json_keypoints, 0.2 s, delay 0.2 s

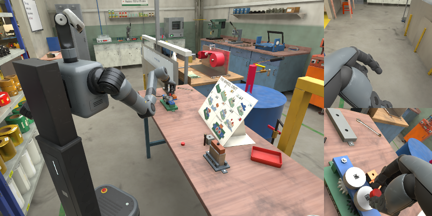R 689 -178 936, 0 0 -100, 98 -19 0, 12, tips 16 34 123, 25 63 124, 6 62 124, -14 43 56. L 412 537 937, 50 -38 -78, -51 -86 9, 36, tips 17 -10 123, 27 -82 125, 6 -44 75, -13 -40 66. Base. Camera -499 -844 1485, 76 47 -44, 52 -86 -3
{"right": {"points": [689.6, -178.1, 1056.2, 673.7, -175.0, 936.2, 705.1, -181.2, 936.2], "thumb": [16.1, 33.6, 123.3], "index": [24.9, 62.5, 124.5], "middle": [5.6, 61.7, 124.1], "ring": [-13.6, 42.9, 56.2]}, "left": {"points": [352.2, 581.9, 1030.5, 397.5, 512.5, 939.2, 426.1, 560.9, 934.1], "thumb": [16.7, -9.9, 123.5], "index": [26.8, -82.3, 125.1], "middle": [5.6, -43.5, 74.5], "ring": [-13.1, -40.1, 66.3]}, "base": [0.0, 0.0, 0.000]}

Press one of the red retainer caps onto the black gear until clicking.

{"right": {"points": [688.4, -176.1, 1050.8, 680.5, -172.9, 930.7, 700.1, -176.8, 931.0], "thumb": [19.1, 55.9, 115.1], "index": [23.9, 49.5, 119.7], "middle": [5.6, 50.9, 119.2], "ring": [-13.4, 42.7, 56.3]}, "left": {"points": [352.2, 582.0, 1030.2, 397.5, 512.6, 938.9, 426.1, 560.9, 933.8], "thumb": [16.6, -9.6, 123.2], "index": [27.3, -83.0, 125.1], "ring": [-13.3, -39.9, 66.2]}}
